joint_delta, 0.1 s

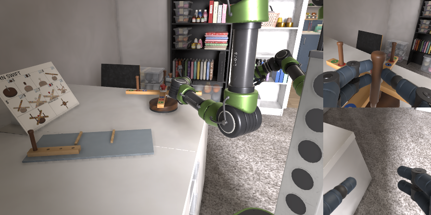R joints 31 -16 126 51 -82 63, 482 -329 146, 68 -18 -71, -26 -97 0, 59, tips 0 -39 145, 12 37 146, -12 37 146. L joints -1 -11 107 78 -46 16, 607 120 202, 99 -11 -8, -11 -99 -1, 10, tips 0 14 145, 12 -14 146, -12 -14 146. Torso joints 588. Base. Camera -390 728 511, 81 -45 -37, -49 -87 -1

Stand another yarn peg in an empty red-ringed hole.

R501500500501500499501t500500500i500500500m500500500 L418545457491516510490t500491496i500508497m500508497 B500500500
